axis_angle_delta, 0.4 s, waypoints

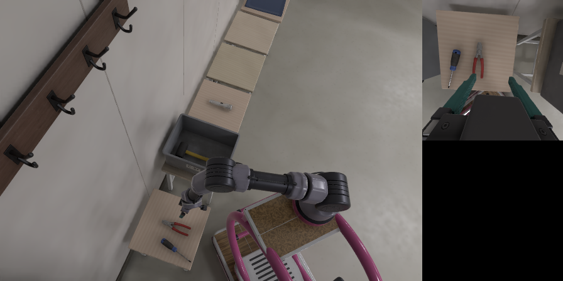R 512 386 652, 11 11 -99, 71 -70 0, 76. Camera 125 545 2287, 38 -25 -89, -42 -91 8

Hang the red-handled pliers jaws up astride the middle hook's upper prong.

position: -5.7 3.2 -15.3; rotation: -0.68 0.72 -0.15 3.8
